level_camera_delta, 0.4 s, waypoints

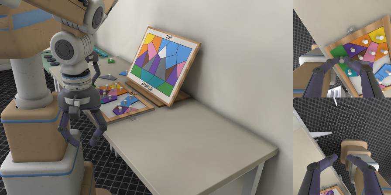R -142 373 496, 0 100 0, -100 0 -8, 23, tips 0 -20 146, 0 20 146. L -249 459 1053, 0 100 -1, 99 0 16, 6, tips 0 11 146, 0 -12 147. Base. Camera 528, 1 45 89, 100 -2 0

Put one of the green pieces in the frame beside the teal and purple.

R500500500500499500500t500500500i500500500 L499512487500506500494t500497499i500505498 B500500499
